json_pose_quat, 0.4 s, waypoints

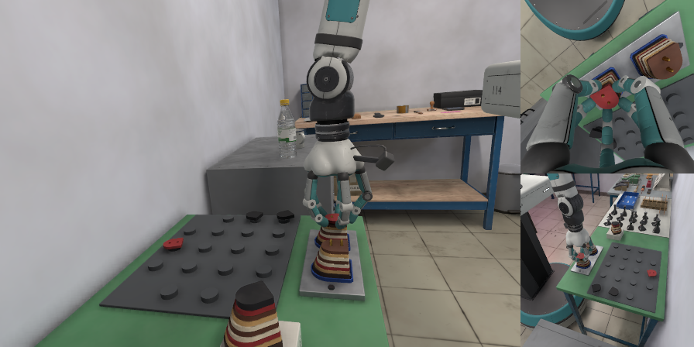R 413 -59 64, 0 0 -100, 100 2 0, 38, tips 0 -27 147, 25 -8 147, 16 21 146, -16 22 146, -26 -8 146. Base. Camera 417 496 303, 23 -94 -26, -97 -21 -9
{"arm": {"position": [0.413, -0.059, 0.064], "rotation": [0.002, -0.701, -0.713, 0.000], "gripper": 0.038, "thumb": [0.000, -0.027, 0.147], "index": [0.025, -0.008, 0.147], "middle": [0.016, 0.021, 0.146], "ring": [-0.016, 0.022, 0.146], "little": [-0.026, -0.008, 0.146]}, "base": [0.000, 0.000, 0.000]}

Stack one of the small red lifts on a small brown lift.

{"arm": {"position": [0.413, -0.059, 0.063], "gripper": 0.048, "thumb": [0.000, -0.031, 0.147], "index": [0.029, -0.010, 0.147], "middle": [0.018, 0.024, 0.146], "ring": [-0.019, 0.027, 0.146], "little": [-0.030, -0.010, 0.146]}}
